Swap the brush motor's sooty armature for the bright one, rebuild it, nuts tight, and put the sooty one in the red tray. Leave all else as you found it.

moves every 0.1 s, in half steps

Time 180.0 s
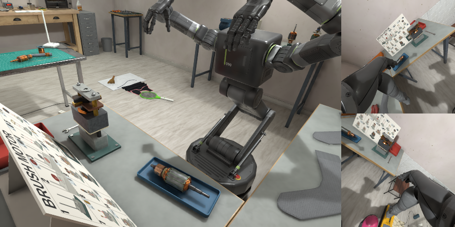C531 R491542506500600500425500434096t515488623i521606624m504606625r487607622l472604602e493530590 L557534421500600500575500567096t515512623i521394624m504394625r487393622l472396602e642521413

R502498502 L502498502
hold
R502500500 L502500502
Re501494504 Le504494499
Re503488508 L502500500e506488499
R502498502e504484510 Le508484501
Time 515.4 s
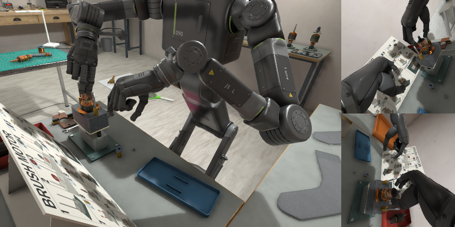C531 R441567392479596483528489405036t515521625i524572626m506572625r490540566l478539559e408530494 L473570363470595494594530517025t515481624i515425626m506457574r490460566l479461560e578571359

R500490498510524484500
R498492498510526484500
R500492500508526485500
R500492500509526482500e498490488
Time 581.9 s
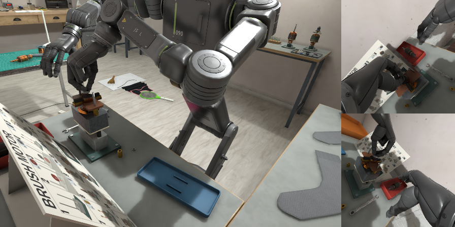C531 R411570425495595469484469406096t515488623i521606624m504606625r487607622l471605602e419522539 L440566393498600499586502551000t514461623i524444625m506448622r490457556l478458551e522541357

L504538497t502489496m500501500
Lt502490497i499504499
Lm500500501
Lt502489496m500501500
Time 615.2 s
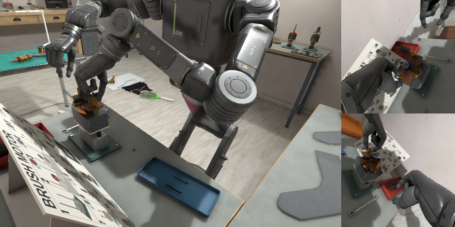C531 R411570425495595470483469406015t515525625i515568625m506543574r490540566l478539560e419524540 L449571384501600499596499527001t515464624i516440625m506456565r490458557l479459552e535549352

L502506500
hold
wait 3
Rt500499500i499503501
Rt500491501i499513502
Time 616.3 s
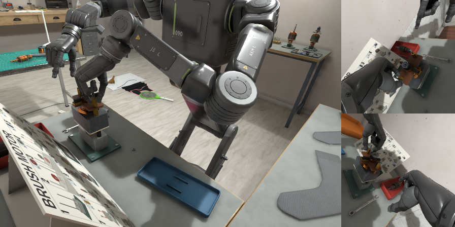C531 R411570425495595470483469406063t515495625i515602625m506543574r490540566l478539560e419524540 L449572384501600499596499527001t515464624i516440625m506456565r490458557l479459552e536550352

hold
hold
hold
hold
R507514507504500499500t500503501i500499500
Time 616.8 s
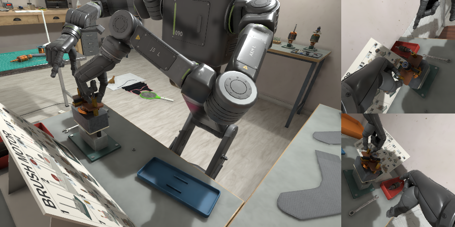C531 R411570425495595470483469406071t515488623i515606624m506543574r490540566l478539560e419524540 L449572384501600499596499527001t515464624i516440625m506456565r490458557l479459552e536550352

R515532516508500499500t500513502i500494502 Lt500497499i500503499
R522556527512502498500t501515501i500489502 Lt500501500i500499500
R526572536514504498500t500514496i500485499 L504494501
R531586542517506495500t500511490i500488497 L504478499t500502500i500498500
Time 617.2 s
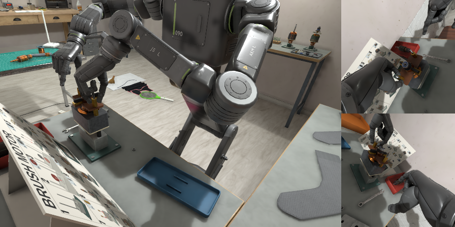C531 R414578428495597475482475405054t515501624i515597626m506543574r490540566l478539560e420525541 L449572384501600499596499527003t515465624i516439625m506456565r490458557l479459552e536550352

R531590544519506495500t501512483i500491490 L502460500t500502500i500498500
R533594543519506495500t501508488i501490484 L504442497t500504500i500496500
R533594543520506497500t500505492i500492488e499512496 L509438493498502502500t500507500i499495500m500501503r500501504l500502502
R531588542520506497500i500496492e499516494 L530450475497502509500t500507500m500502504l501502503
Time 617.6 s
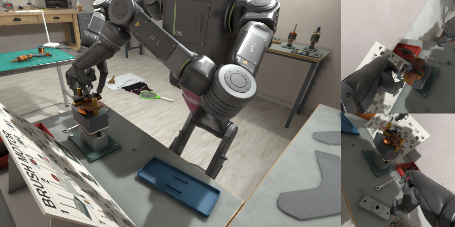C531 R420598439498599489477489403031t516515608i516579610m506543574r490540566l478539560e421528541 L449562384501600499596500527009t515469624i516435625m506456565r490458558l479459553e534545351

R528578538518504497500t500502499i500500501 L555472453496504515500m500501507l500501505
R525564530514504498500t500504499i500497500m500500497r500501498l501501498 L575502437496506523500r500500502l500501504
R520544521510502498500t500501500i500499499m500501500r500500501l501500500 L583526434496508527500m500499504r500500502l500500504
R512524510t500499500m500500501r500500501 L583544438495508529500m500500502r500500502l500500502
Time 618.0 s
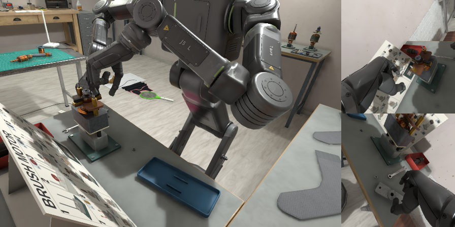C531 R425612445500600499475499403027t516518607i516577609m506544573r490541565l479540559e421531540 L461561373487599496596513523014t515474624i515432625m506457572r490459562l478461558e554549346

Rt500498500i500501498 L576550445494508527500m500500502r500500502l501500502e662522501
R500500502 L560544458496506523500m500499502r500500502e635508507
L544532469497506517500r500500502
R500498500 L522516484
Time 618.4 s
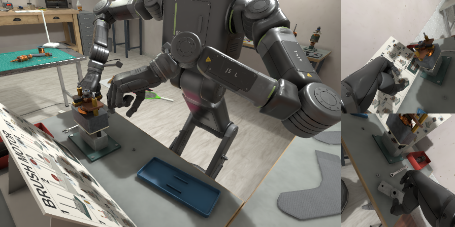C531 R425613446500600500475500403029t516516607i516578607m506543574r490540566l479539560e421532540 L473569364472596494594529518015t515474624i515432625m507457574r490459565l479461560e581551346

hold
L500500500r500501501
hold
hold
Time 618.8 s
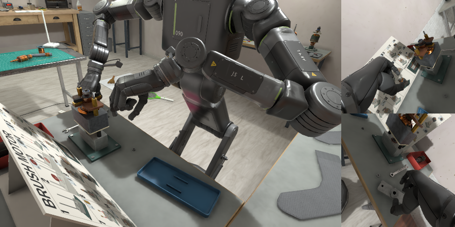C531 R425613446500600500475500403029t516516607i516578607m506543574r490540566l479539560e421532540 L474570364471595494594530517015t515474624i515432625m507456574r490460566l479461560e583551347

hold
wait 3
R498498500 L497500496
hold
hold
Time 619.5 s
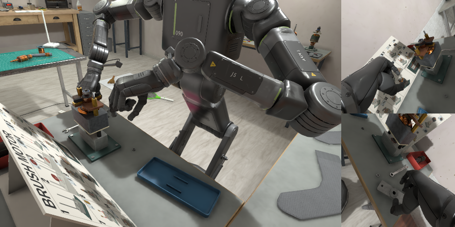C531 R425613446500600500475500403029t516516607i516578607m506543574r490540566l479539560e421531540 L473570363471595494594530517015t515474624i515432625m507456574r490460566l479461560e583551347

L500500500500500502500
hold
hold
R500512500 L502498500
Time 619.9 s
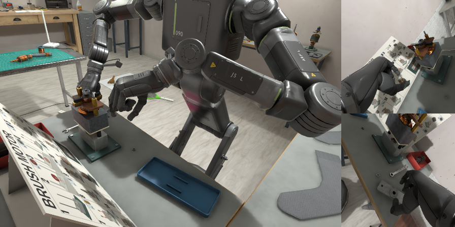C531 R425613446500600500475500403029t516516607i516578607m506543574r490540566l479539560e421531540 L473570363470595494594531517015t515474624i515432625m507456574r490460566l479461560e583552347

R500524500
R502530500
R500528500
R500524500
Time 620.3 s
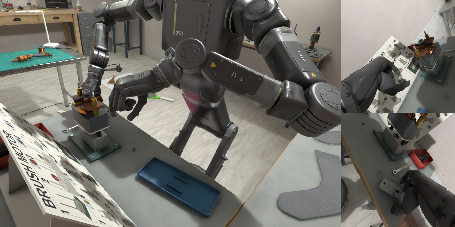C531 R425619446500600500475500403029t516516607i516578607m506543574r490540566l479539560e421534539 L473570364470595494594531517015t515474624i515432625m507456574r490460566l479461560e583551347

R500516500
R500508500
hold
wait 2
Rt501506499i501495500
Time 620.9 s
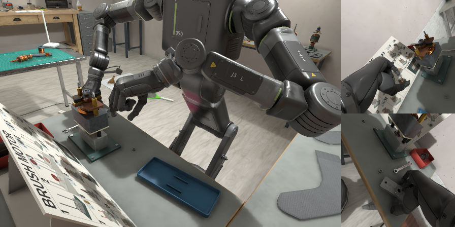C531 R425621446500600500475500403029t516516607i516578607m506543574r490540566l479539560e421535539 L473570364470595494594531517015t515474624i515432625m507456574r490460566l479461560e583551347

Rt501511499i501489500
Rt501512499i501488500
Rt501507500i501489500
Rt499497500i500500499m500500499r500500499l500500499
